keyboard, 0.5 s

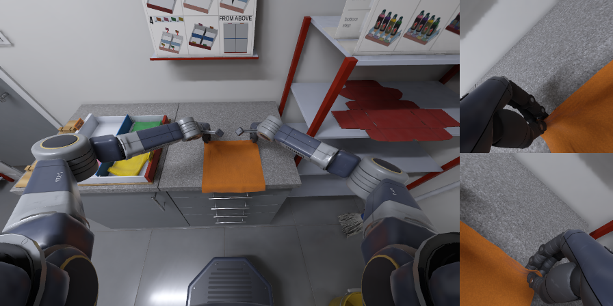R 113 593 534, 0 100 7, -7 -7 100, 0, tips 17 46 122, 24 56 125, 6 52 123, -10 43 56, -22 42 51. L -110 593 532, 1 100 7, -12 7 -99, 0, tips 17 -45 123, 25 -52 126, 7 -50 124, -10 -43 56, -22 -41 51. Base. Head 0 52. Camera 638, 0 79 61, 100 0 0

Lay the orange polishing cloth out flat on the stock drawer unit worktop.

R> f11 w44 L> f11 w45
